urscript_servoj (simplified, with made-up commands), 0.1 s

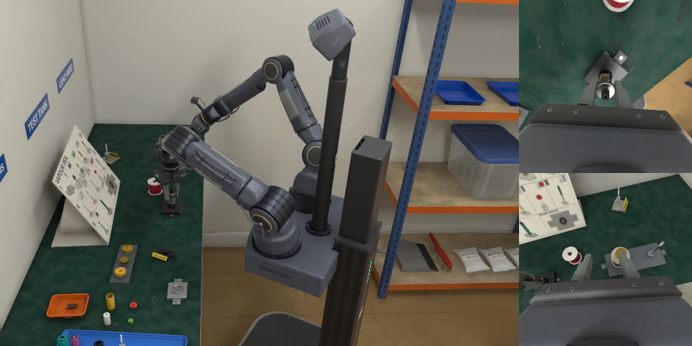R joints -7 39 -23 91 72 20 82, 665 -228 194, 70 28 -66, 36 -93 -1, 50. L joints -8 68 23 68 -47 63 -158, 565 1 63, 0 0 -100, -42 -91 0, 31. Torso joints 541. Base. Camera -421 1386 1159, 35 -79 -50, -90 -44 5
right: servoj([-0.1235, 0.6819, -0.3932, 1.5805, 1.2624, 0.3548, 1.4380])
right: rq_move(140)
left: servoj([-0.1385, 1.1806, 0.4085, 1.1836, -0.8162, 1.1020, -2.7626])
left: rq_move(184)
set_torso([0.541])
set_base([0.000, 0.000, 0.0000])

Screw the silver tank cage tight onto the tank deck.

left: servoj([-0.1381, 1.1805, 0.4098, 1.1840, -0.8170, 1.1036, -2.7695])
left: rq_move(116)
set_base([0.000, 0.000, 0.0002])
